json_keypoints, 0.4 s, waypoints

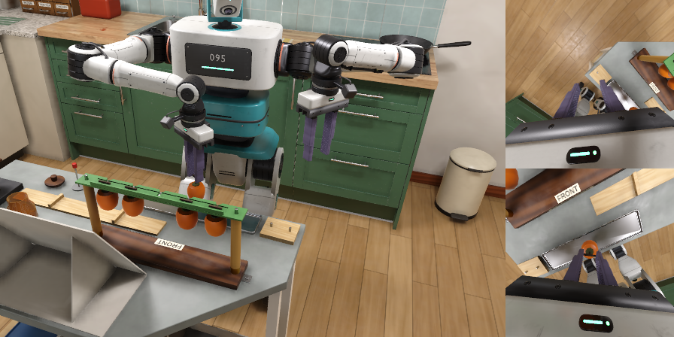R 365 -5 140, 0 0 -100, -62 -79 0, 30. L 380 329 277, 1 0 -100, 75 -66 1, 50. Base. Camera 1328 354 806, -83 -17 -53, -22 98 3
{"right": {"points": [365.5, -4.9, 260.4, 380.7, 14.2, 140.3, 350.0, -24.8, 140.5]}, "left": {"points": [379.7, 329.3, 396.9, 406.5, 306.0, 277.1, 354.4, 352.2, 276.7]}, "base": [0.0, 0.0, 0.000]}

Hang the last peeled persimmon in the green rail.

{"right": {"points": [473.2, -20.1, 340.6, 477.9, 3.1, 220.6, 469.1, -42.9, 220.5]}}
